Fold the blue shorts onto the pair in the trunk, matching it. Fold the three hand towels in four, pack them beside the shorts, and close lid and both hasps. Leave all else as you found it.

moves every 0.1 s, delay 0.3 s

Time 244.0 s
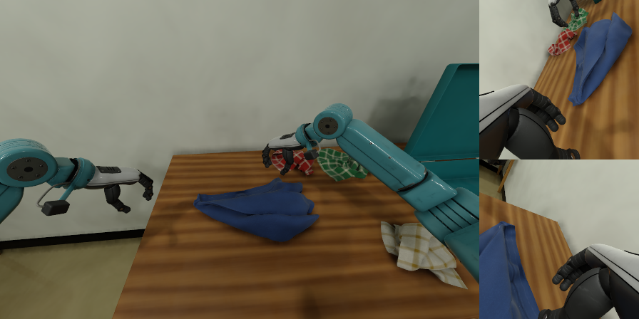C536 R531585356496600503425496566040t515519624i521574625m504574625e599563292 L431589325501600501436501423039t515480625i521426625m504426625e381573252 E494537

R537507501499502499500 L513507511
R529506500499502499500 L511506508
R521505500499501498500 L508504507
R512503500 L504503504500500501500
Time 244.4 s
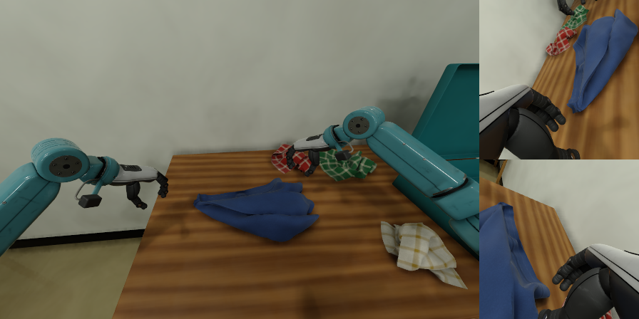C536 R551588357499600501428498569040t515519624i521574625m504574625e608562285 L438593330500600500436500423039t515480625i521426625m504426625e386575259 E494537

hold
R500500500
hold
L500500500
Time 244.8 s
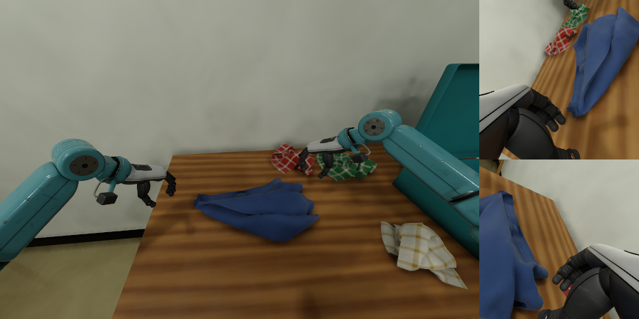C536 R560590357500600500429500570040t515519624i521574625m504574625e612562282 L442595333499600500436500423039t515480625i521426625m504426625e389576262 E494537

hold
R497502502500498500500t500496500i500504500m500504500 L502501503500502500500
R492507506500495500500 L506505507500505499500
R485512512500490501500i500504500 L512509512500510499500
R480516516500486501500 L517513517500514500500
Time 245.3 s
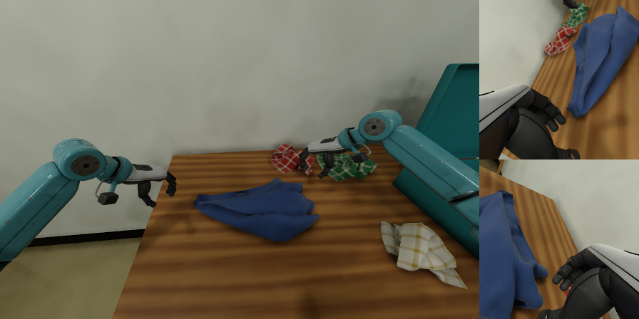C536 R560590357501600500428500570040t515519624i521574625m504574625e612562282 L442595333499600500436499423039t515480625i521426625m504426625e389576262 E494537

R477518518500484500500 L519514520500516500500
R476519519500484500500 L519515520500516500500
R476519520500484500500 L519514520501516500500
R476519519501483500500 L520514520501517500500
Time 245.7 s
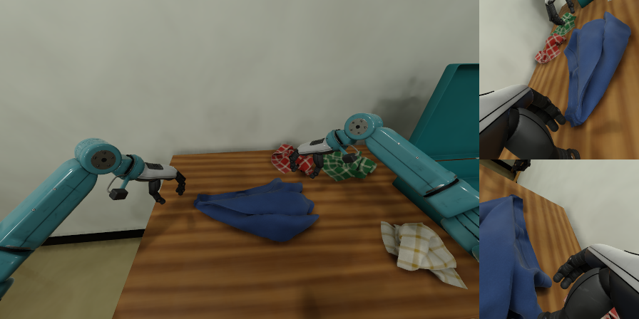C536 R553595362500600500418500557048t515515624i521578625m504578625e605564287 L447599339500600500425500434039t515480625i521426625m504426625e394577266 E494537

R478518518501484500500 L519514519500516499500
R480516517501486500500 L516513517500514499500
R484513514501489500500 L513510514501511500500
R487510510501491500500 L510507511501508500500
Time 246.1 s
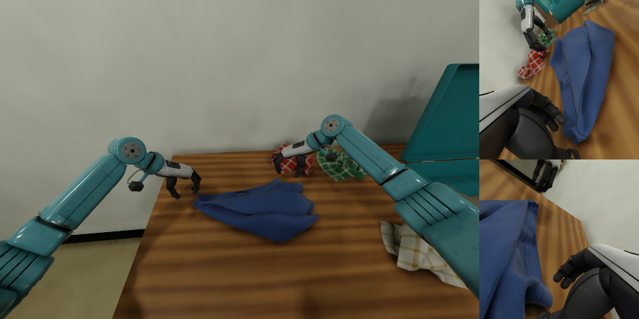C536 R543603370499600499407500536048t515515624i521578625m504578625e590564297 L456605347500600500411500455039t515480625i521426625m504426625e404576275 E494537

R492507506500494499500 L507505507500505500500
hold
hold
hold
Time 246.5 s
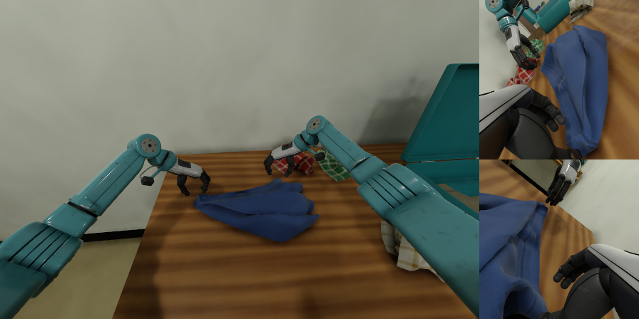C536 R537608376499600500402499521048t515515624i521578625m504578625e573559304 L461609353501600500405501468039t515480625i521426625m504426625e414573282 E494537

hold
R500504500 L500504500
R500509500 L500508500
R500514500 L500512500501501501500
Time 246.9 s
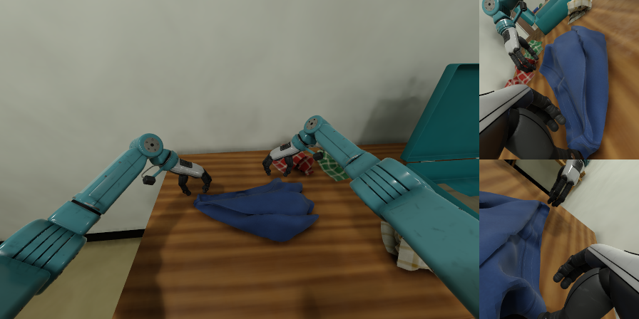C536 R536609376500600500402500520048t515515624i521578625m504578625e569556305 L461610353501600500405500469039t515480625i521426625m504426625e415572283 E494537

R500516501501500500500 L500515500
R501518500e486497501 L500516500
R501517499e486497501 L500516500
R500510499e492499501 L500513500
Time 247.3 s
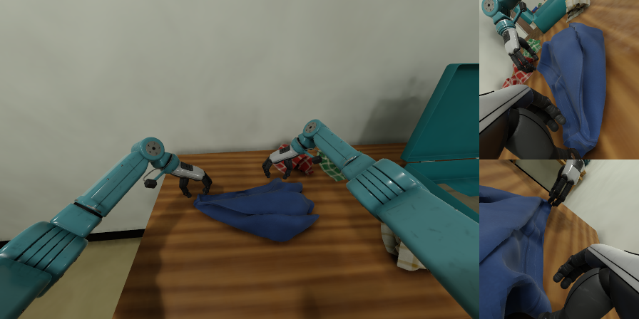C536 R536613376500600500402500520048t515515624i521578625m504578625e567557305 L461613353500600500405500470039t515480625i521426625m504426625e416574282 E494537

R500505499e498501500 L500509500
Re500499500 L500503500
hold
hold
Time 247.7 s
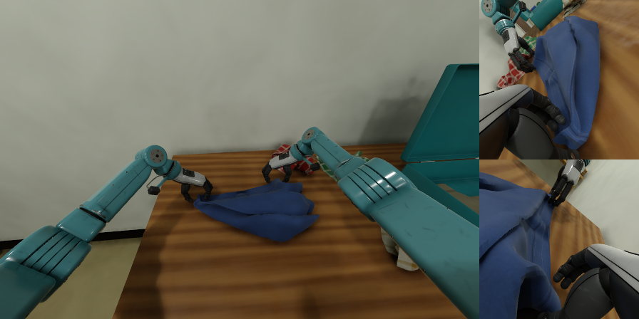C536 R537619376500600500402500520048t515515624i521578625m504578625e563556305 L461620353500600500405500470039t515480625i521426625m504426625e417576281 E494537

R500500501
hold
hold
hold
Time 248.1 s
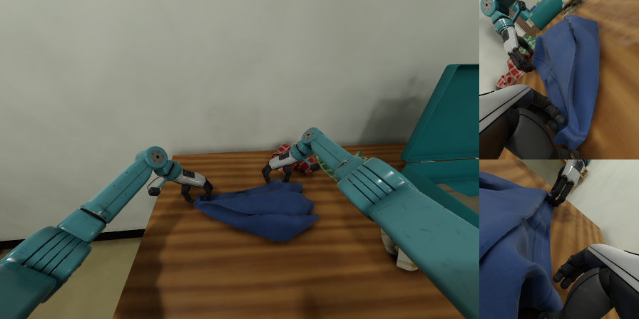C536 R537619376500600500402500520048t515515624i521578625m504578625e563556305 L461620353500600500405500470039t515480625i521426625m504426625e417576281 E494537

R500501500 L500502500
R500503500 L500503500
R500504499 L500504500
R500504499 L500503500
L500503500
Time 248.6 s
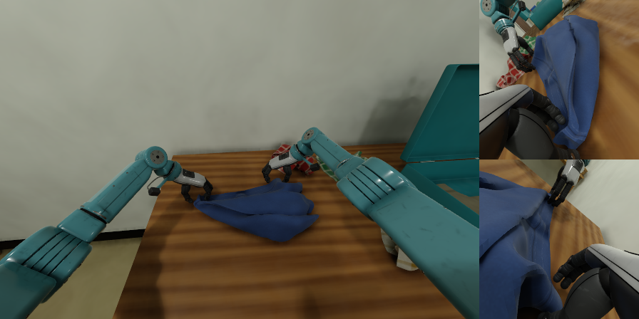C536 R537619376500600501402500520048t515515624i521578625m504578625e562556306 L461621353500600501405500470039t515480625i521426625m504426625e417576281 E494537

R500501500 L500503500
hold
hold
Rt500506500i500495500m500495500 Lt500494500i500504500m500505500
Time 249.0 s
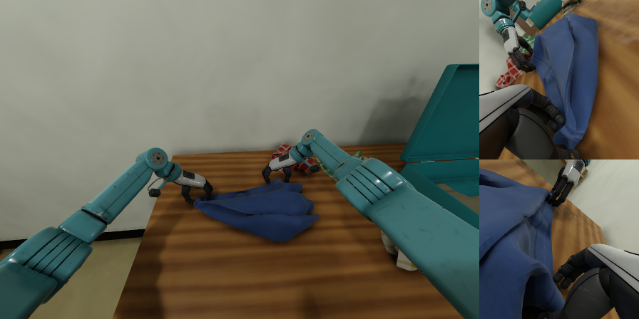C536 R537620376500600501402500520048t515515624i521578625m504578625e562557306 L461622353500600501405500470039t515480625i521426625m504426625e417576281 E494537

hold
Ri500495500
Rt500504500i500495500m500495500 Lt500495500i500504500m500505500
R499502500t500503500i500495500 L499503500t500495500m500505500
R499503500t500503500i500495500m500496500 Lt500495500i500504500
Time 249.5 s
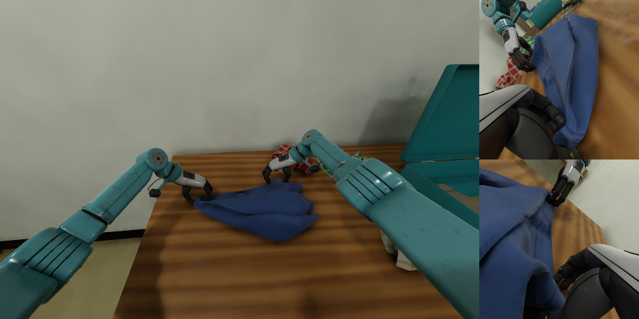C536 R537620376500600501402500520041t515519624i521575625m504575625e562557306 L461622353500600501405501470033t515477625i521428625m504429625e417577281 E494537

R500504499t500503500i500495500m500496500 Lt500495500i500504500m500505500
R500503499t500504500i500495500m500496500 L499504499t500495500i500504500m500505500
R500503500i500495500m500496500 Lt500495500i500504500m500505500
Rt500504500i500494500m500496500 Lt500495500i500504500m500505500
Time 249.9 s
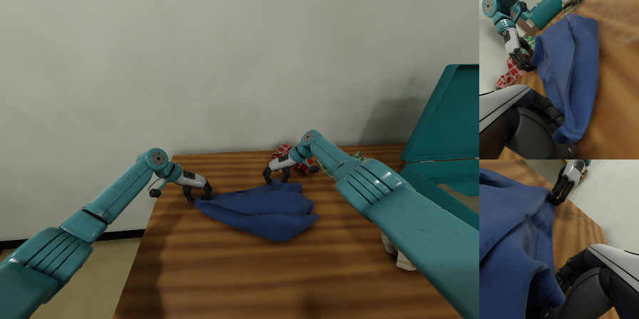C536 R536621375500600501402500520032t515523624i521569625m504570625e562557306 L461622354500600501405501470024t515471625i521431625m504434625e417577281 E494537

Rt500504500i500494500m500496500 Lt500495500i500504500m500505500
Rt500504500i500494499m500496500 Lt500494500i500504500m500505500
R501502500t500504500i500493499m500495500 L498505500t500494500i500505500m500506500
Rt500504500i500493499m500495500 Lt500494499i500505500m500506499
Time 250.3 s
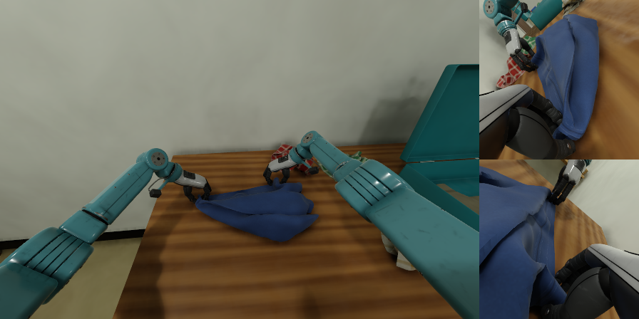C536 R536622375500600501402499520024t515526624i521565626m504565625e562557306 L462622354501600501405501470015t515466625i521435625m504438625e418577281 E494537

Rt500504500m500495500 Lt500492500i500506500m500506500
Rt500504500i500493499m500495500 Lt500492499i500501499m500506499
Rt500505500i500498499m500495500 L497505499i500501499m500506499
Rm500495500 Lt500494498m500507499
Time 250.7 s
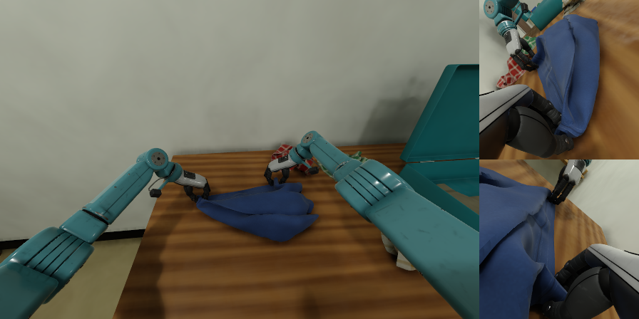C536 R536622375499600501402499520014t516531624i521560626m504560625e562557306 L462622354501600501405501470006t515461625i521437626m504444626e418577282 E494537

Rt499505500m500495500 L498504499t501488497i500508499m501504498
Rt500505500m500495500 Lt502477492i499515496m501508496
Rt500505500i499499500m500495500 Lt503467485i499521492m501511493
Rt500506500m500495500 Lt503465484i499522491m501513493
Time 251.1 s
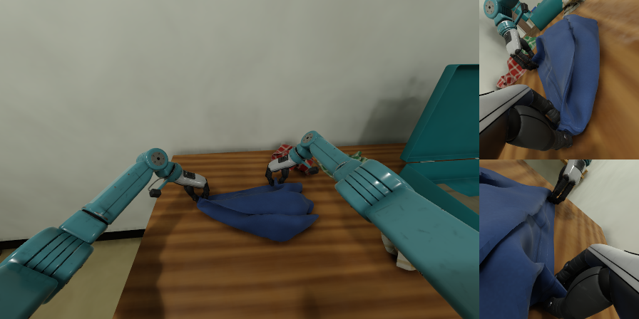C536 R536622375499600501402499520006t516535625i522559626m504554625e562557306 L462622354501600501405501470002t515458626i521437626m503446627e418577281 E494537

Rt500507500
Rt500509499 Lt503467484
Rt501510496i500494498m501495497
Rt502522491i499486495m501491495
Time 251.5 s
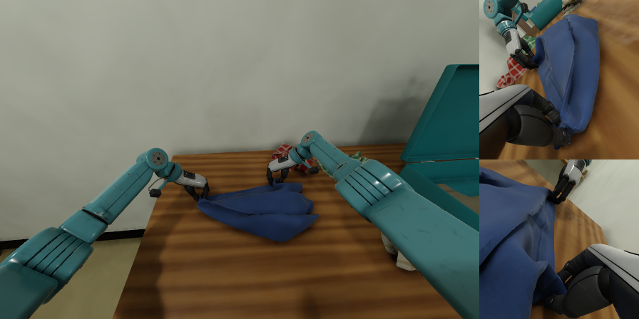C536 R536622375499600501402499520002t515537625i521560626m504550626e562557306 L462622354501600501405501470000t516455625i522440626m502446626e417577281 E494537

Rt503531485i499479492m501487493
Rt504534484i499479492m501486493
Ri499481492
hold
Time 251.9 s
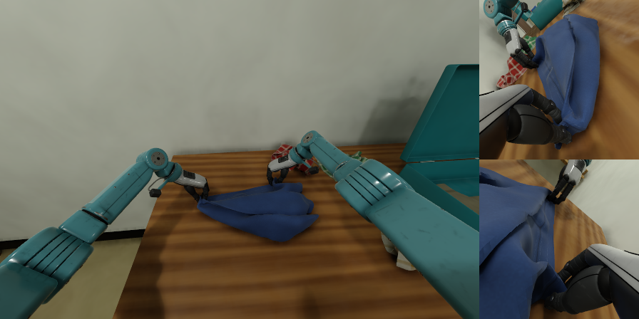C536 R536622375500600501402499520000t515539625i521558625m504550627e562557306 L462622354500600501405501470000t517454625i525440626m503446626e417577281 E494537

hold
hold
hold
hold
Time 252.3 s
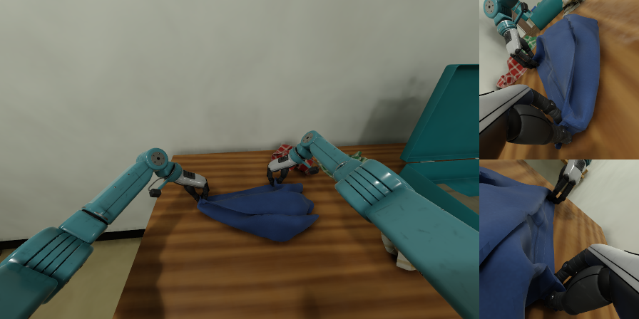C536 R536622375500600501402499520000t516540625i523555625m504549627e562557306 L462622354500600501405501470000t517454625i525440626m503446626e417577281 E494537

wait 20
R501493500e520512496 L499496499
R501483498500501500500 L500486498499499501500
R502472493 L501473498
R501463490499502500500 L501463497500499500500
R500459488 L501459496499498500500
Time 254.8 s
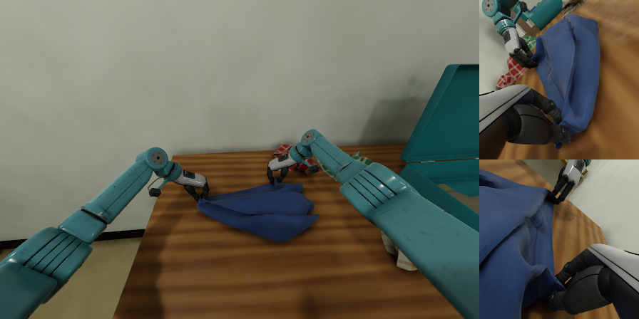C536 R536619375500600500402500520000t516540625i522555625m504550627e565559305 L462620353500600500405500470000t517454625i525440626m503446626e417576281 E494537

R501458487499501500500 L502459494
R502459486500502500500 L502459493499498500500
R502459485 L502460493500498500500
R502461484500502501500 L502461492500498499500
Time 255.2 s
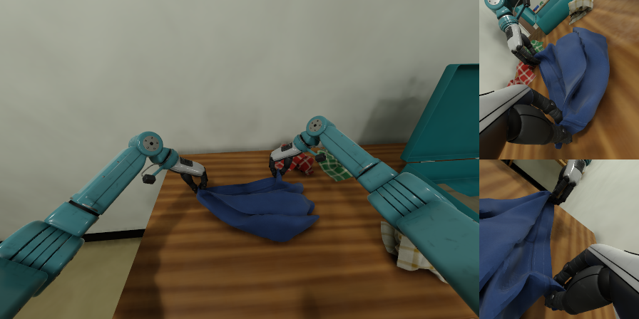C536 R536604371500600500402500522000t516540625i521555625m504550627e579562302 L462605352500600500405500468000t517454625i525440626m503446626e414573282 E494537

R503461483500502502500e520490495 L502462489500497498500
R503462481500502502500 L502462487500497498500
R503463479500502502500 L502463485500497498500
R504463478500502502500 L502463484501498499500
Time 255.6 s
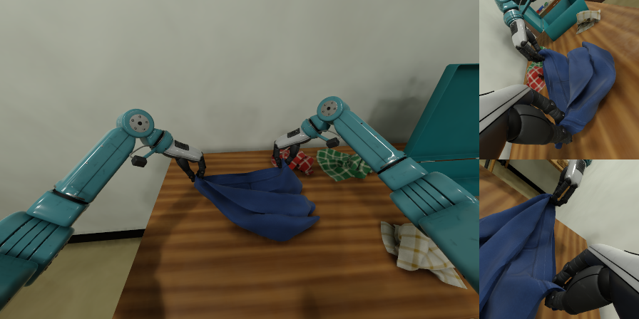C536 R537587365500600501403500525000t516540625i521555625m504550627e587560299 L463588348500600500406500465000t517454625i525440626m503446626e412568284 E494537

R505464478500502502500 L502464484501498499500
R505464478 L502464483500497498500
R504464478500501502500 L503464482500497498500
R504464478500502502500 L502464483500498498500
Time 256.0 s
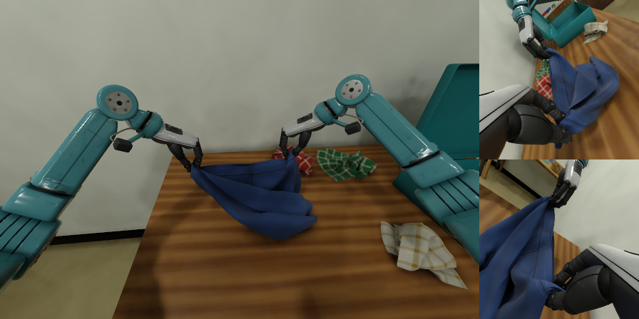C536 R539571356497600502404497528000t516540625i521555625m504550627e595556297 L464572342502600502408503461000t517454625i525440626m503446626e409564284 E494537

R505463479500502502500 L502464483500498498500e496481503
R504463480499502502500 L502463484500497498500
R504462481500502502500 L502462484500497499500
R503462482500502502500 L501461485501497499500
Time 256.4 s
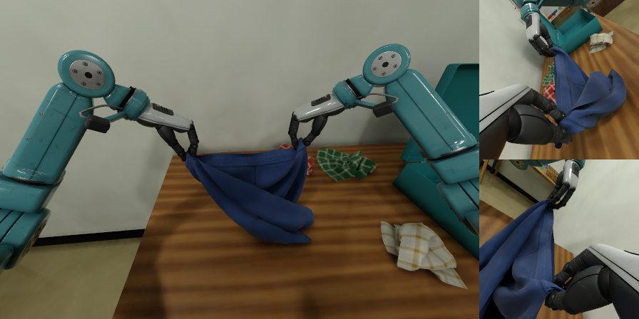C536 R541556346495600502405494531000t516541625i521555625m504550627e600552295 L465557335505600502410506458000t517454625i525440626m503446626e407558285 E494537

R503461483500502502500 L501461487501497498500e498474502
R503460485500502502500 L501461488501496498500e495471500
R502459486501502502500 L501460488501496498500e497471500
R502460486501503502500 L501460489501496497500e499470500
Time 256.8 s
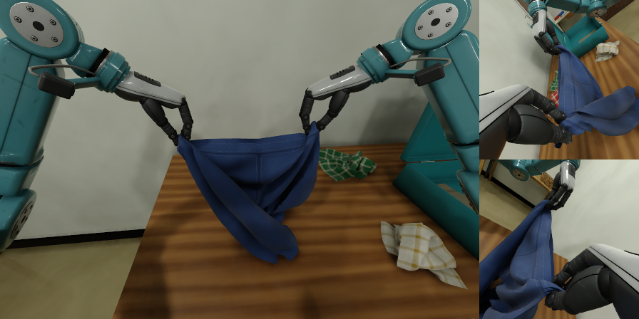C536 R542541339492600503406491534000t516541625i522555625m504550627e603545294 L466541328507600504412508454000t517454625i525440626m503446627e406550286 E494537

R502460486501503502500e498474499 L501459490501496497500e496466497
R502459487501502502500e501470496 L500459490501496498500e499466496
R503459488501502502500e500469495 L500459490501496498500e502469496
R503463490500502502500e497473496 L501463491501497498500e503473496
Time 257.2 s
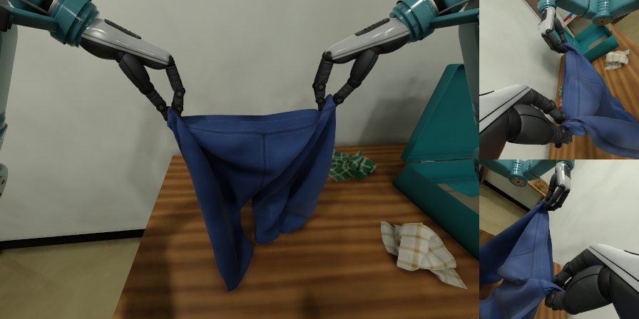C536 R543524332489599505408488537000t516541625i522555625m504550627e602536295 L467524324510599506415512449000t517454625i525440626m503446627e405537286 E494537

R501467492500502502500e497476496 L501468493501497498500e500473493
R501474494501502502500e500479494 L500474495501497498500e499477493
R501480495e500483494 L500480496
R501489497500501501500e499492498 L500489497
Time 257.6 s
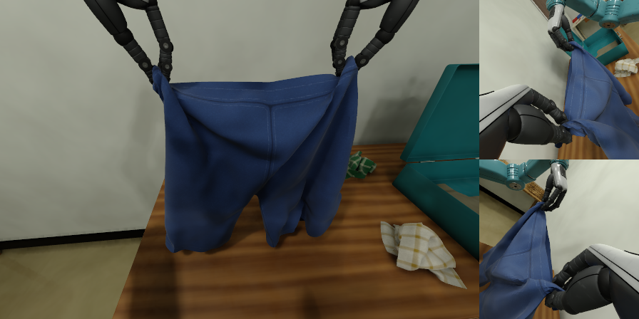C536 R544507328486599506409485539000t516541625i522555625m504550627e601524293 L467508320512599508418515445000t517454625i525440626m503446627e405524284 E494537

Re499498500 L500496500500499500500
hold
L500500500
hold
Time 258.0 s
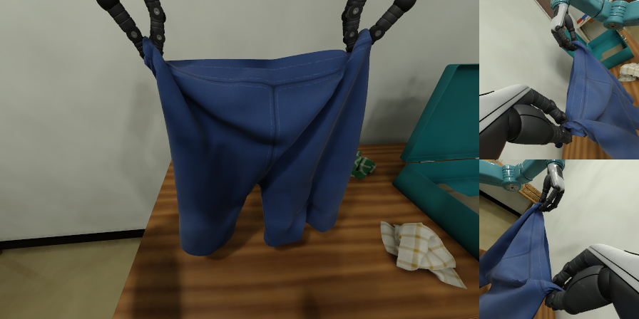C536 R544500326485599507410483541000t516541625i522555625m504550627e601518291 L467501318514599509419516443000t517454625i525440626m503446627e406517282 E494537

hold
hold
R500499500501504500500 L500499500501496500500
R500499500501508501500 L500499500501492499500
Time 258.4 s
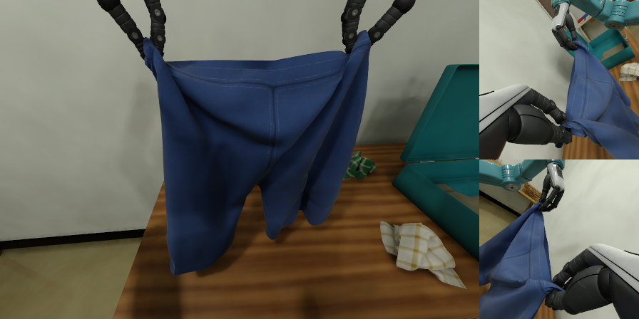C536 R544501326485599507410483541000t516541625i522555625m504550627e601518292 L468502319513599509420516442000t517454625i525440626m503446627e406517282 E494537

R500498500502512501500 L499498500502488499500
R500498500502515501500 L499498500502485499500
R499498500502517501500 L499497500502483499500
R499498500502517502500 L500497500502483499500
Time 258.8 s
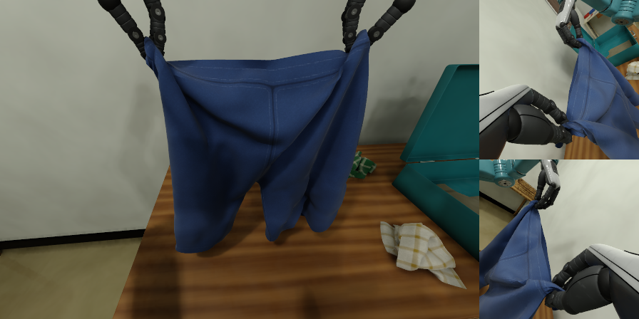C536 R544501327484598509414482548000t516541625i522555625m504550627e602518291 L468501319513598511425518437000t517454625i525440626m503446627e405517282 E494537

R499498500502517502500 L500498500503483499500
R500498500502517501500 L500498500503483499500
R499498500502517501500 L499498500502483499500
R499498499502517501500 L499497500502483499500e499487493
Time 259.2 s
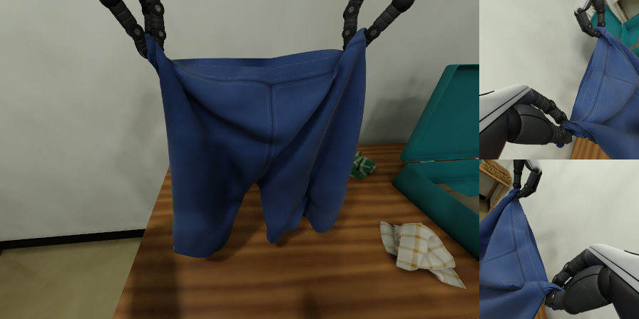C536 R543500327485598515428479566000t516541625i522555625m504550627e605518289 L467500319511598518442521421000t517454625i525441626m503446627e403514280 E494537

R499498500502517501500e501492495 L500498500502483499500e496483489
R499498500502517502500 L500497500503483499500e498481488
R499497499502517502500 L500497500503483499500e500480488
R499498500502516501500e498489496 L500497500502483499500e502480488
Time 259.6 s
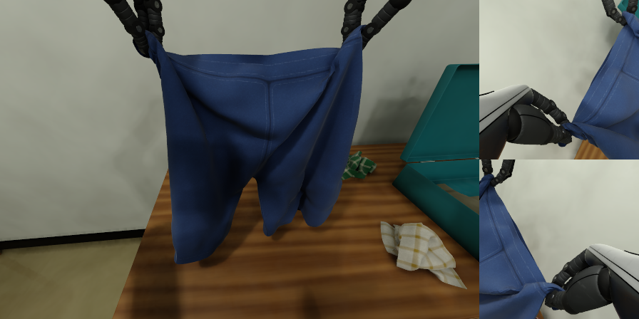C536 R543499327489597521447476581000t516541625i522555625m503550627e605515287 L467499319507597523463524410000t516454625i525441626m503445627e403510278 E494537

R499498500502516501500e499485493 L500498500502483499500e504479488
R499498500502517501500e499484491 L500498500502483499500e506480489
R499498500502516501500e499484491 L500498500502485499500e506481489
R499499500502513501500e498485492 L500498500502487499500e506483489
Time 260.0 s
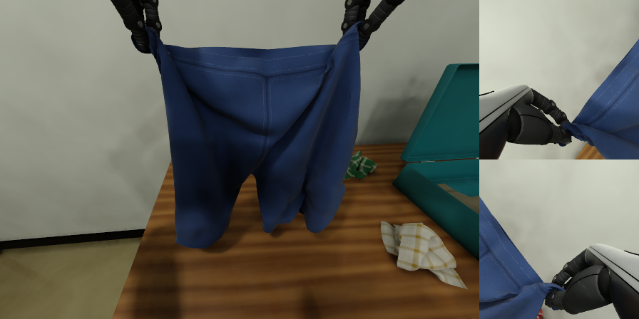C536 R543498327492596527469472591000t516541625i522555625m503550627e605511285 L467498320502596528487528405000t516454625i525441626m503445627e403502273 E494537

R500499500502510501500 L500498500502490499500i495519492e506485491
R500499500501508500500e498491495 L500498500501492500500
R500499500 Le503494496
R500499500500501500500
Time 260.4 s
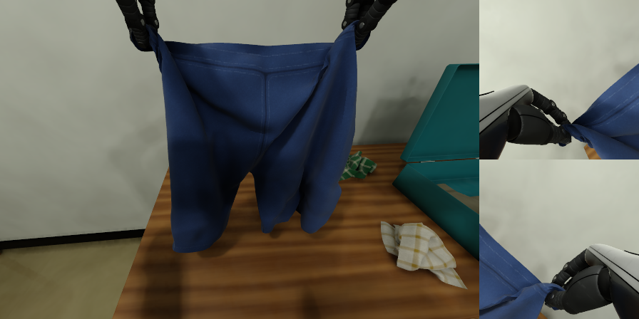C536 R542498328497595530489469595000t516541625i522555625m503550627e604504282 L467498320498595531507531405000t516454625i525441626m503445627e406494269 E494537

hold
hold
hold
L499500500 B497500500
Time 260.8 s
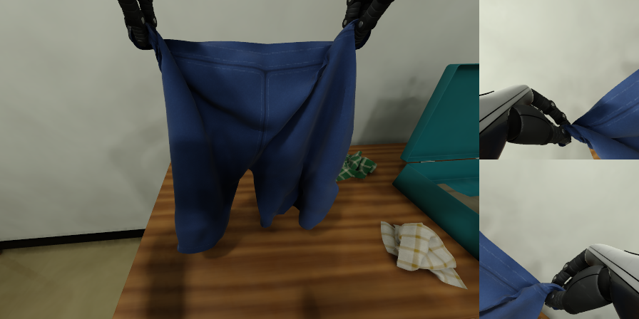C536 R542497328498595531494469595000t516541625i522555625m503550627e604502281 L467497320496595531512531406000t515454625i524441626m503445627e407491267 E494537

B488499500
B474499500
B460498500
B450498499
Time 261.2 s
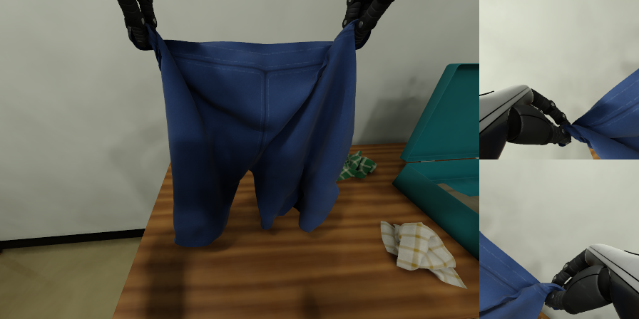C536 R542498328498595531494469595000t516541625i522555625m503550627e604502281 L467498320496595531512531406000t515454625i524441626m503445627e407491267 E494537

B443497499
B440497500
B442497500
B448498499
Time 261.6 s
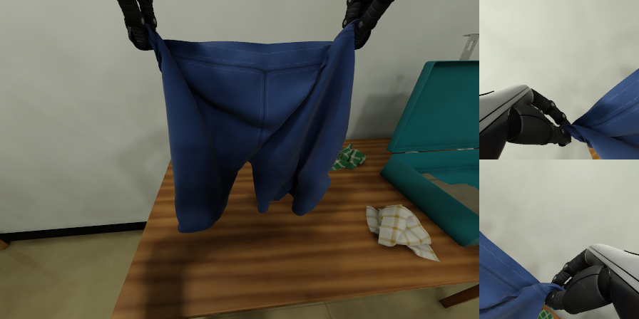C536 R542497328498595531494469595000t516541625i522555625m503550627e603502284 L467498320496595531512531406000t515454625i524441626m503445627e407491270 E494537

B457498499
B468498500
B482499500
R500501502
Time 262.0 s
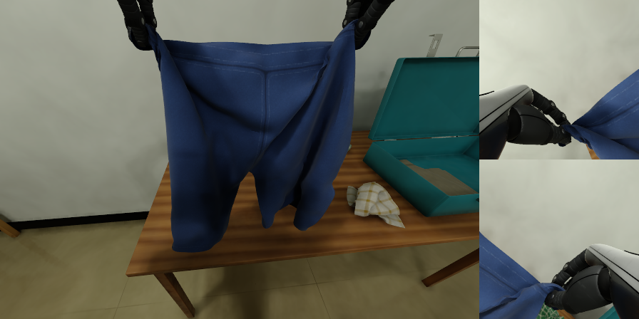C536 R542497328498595531494469595000t516541625i522555625m503550627e603502284 L467498320496595531512531406000t515454625i524441626m503445627e407491270 E494537

hold
hold
hold
hold
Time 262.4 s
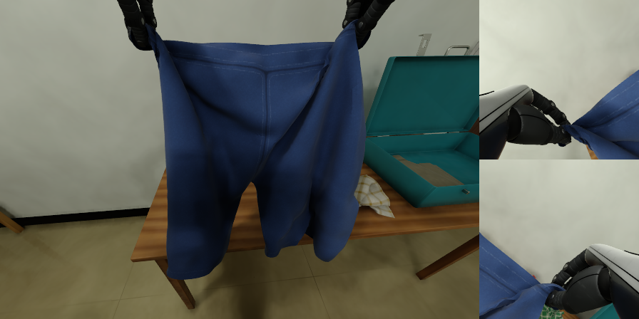C536 R542498328498595531494469595000t516541625i522555625m503550627e604502281 L467498320496595531512531406000t515454625i524441626m503445627e407491267 E494537

hold
hold
hold
hold
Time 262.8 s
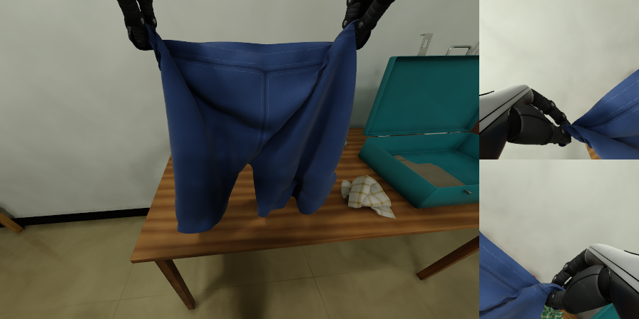C536 R542498328498595531494469595000t516541625i522555625m503550627e604502281 L467498320496595531512531406000t515454625i524441626m503445627e407491267 E494537

R499508502499499500500 L499507502499501500500
R499517506498498500500 L498516505498502500500
R498526510497496500500 L497526510497503499500
R498530512496495500500 L497531512497504499500
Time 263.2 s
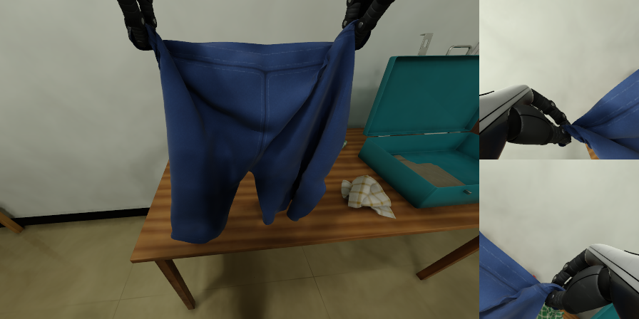C536 R542498328498595531494469595000t516541625i522555625m503550627e604502281 L467498320496595531512531406000t515454625i524441626m503445627e407491267 E494537

R498533514496495499500 L497533514497504500500
R498533516497496499500 L497533516497504500500
R498533518498496500500 L498532517498504500500
R498532519499496500500e507517502 L498532519499503500500e492517506
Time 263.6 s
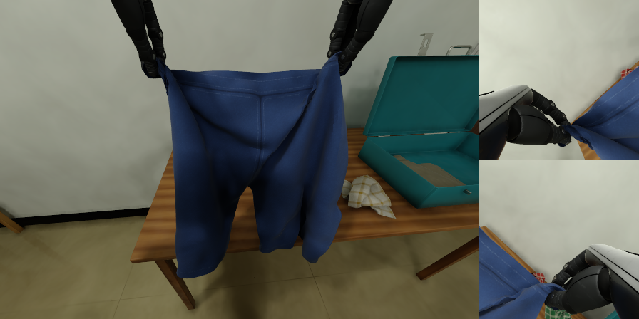C536 R541509332497596526488473596000t516541625i522555625m503550627e606508283 L466509324498596527507527404000t515454625i524441626m503445627e403497270 E494537

R499531519499496500500e506515502 L498531519499503500500e492516504
R499530519499497500500 L497530519498504500500
R498531521499497500500 L497530521498504500500
R498530523499496500500 L497530523499503499500
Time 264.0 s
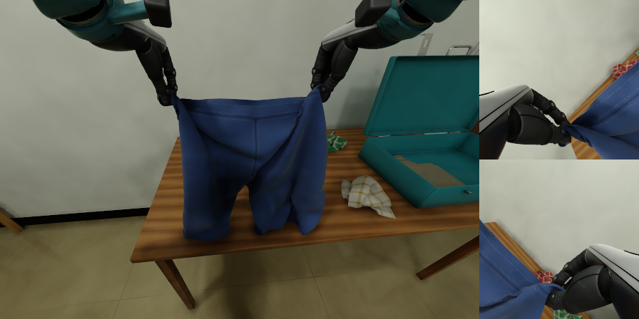C536 R540523339496597524482476595000t516541625i522555625m503550627e608516285 L465523332499597524502524403000t516454625i524441626m503445627e400505273 E494537

R498529523499496500500 L497529523499503499500
R498528523499497500500 L497528523499503500500
R498528524498497500500 L497527524499504500500
R498527526499497500500 L498527525499504500500
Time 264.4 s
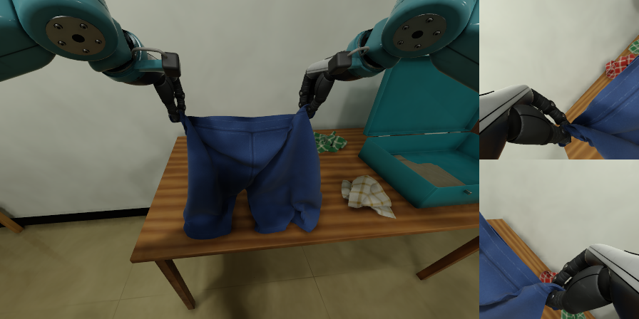C536 R540536348495598522477478595000t516541625i522555625m503550627e609522286 L464536341501598522497522403000t516454625i524441626m503445627e398513276 E494537

R497526526499496500500 L497526527499503500500e504513507
R497525526499496499500 L497525527499503500500e505513507
R498524527499497499500 L497523528499503500500e507513508
R497522528499497500500 L498523528499503500500e508513508
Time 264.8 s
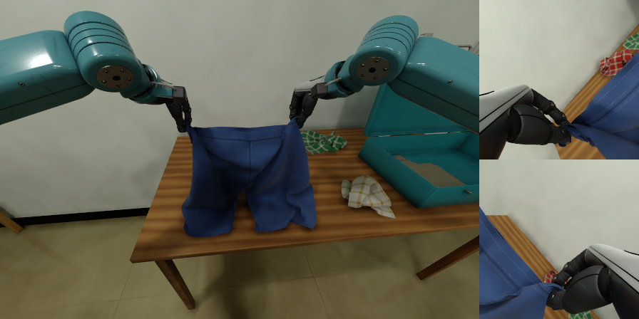C536 R538548359494598519473480594000t516541625i522555625m503550627e608528290 L463547351502598520491520402000t516454625i524441626m503445627e398520279 E494537

R498520526499497500500 L498520526500503500500e509511508
R498517523500497500500 L498516523500503500500
R498513518 L498512518500502500500
R499509513500499500500 L499509514
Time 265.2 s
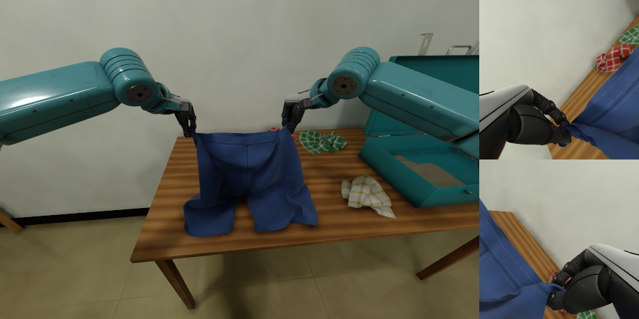C536 R537557370494598516468483593000t516541625i522555625m504550627e603533294 L462557363502598518487518402000t516454625i524441626m503445627e402526283 E494537

R500504507 L499505508500501500500
hold
hold
R500500500
